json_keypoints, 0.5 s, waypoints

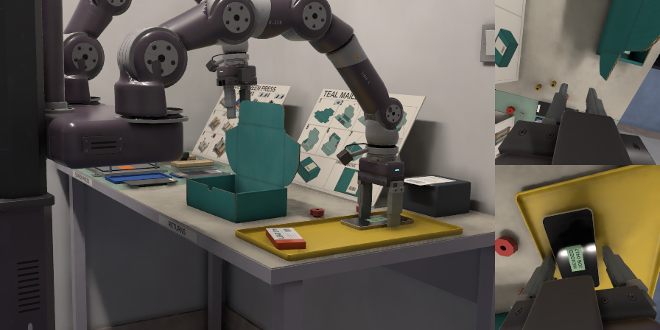R 558 -271 21, 0 1 -100, -9 -100 -1, 84. L 497 185 209, 0 -11 -99, -100 -5 1, 34. Base. Camera -494 -1302 352, 56 81 -15, 83 -56 1
{"right": {"points": [557.5, -271.3, 140.7, 562.6, -219.0, 21.0, 553.3, -322.4, 20.4]}, "left": {"points": [497.1, 197.7, 328.6, 469.6, 183.3, 209.6, 523.8, 185.8, 209.1]}, "base": [0.0, 0.0, 0.000]}

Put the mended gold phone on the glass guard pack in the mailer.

{"right": {"points": [558.0, -269.2, 136.3, 562.5, -221.3, 16.5, 554.1, -315.8, 16.0]}, "left": {"points": [497.0, 197.8, 328.6, 469.5, 183.4, 209.5, 523.7, 185.8, 209.1]}}
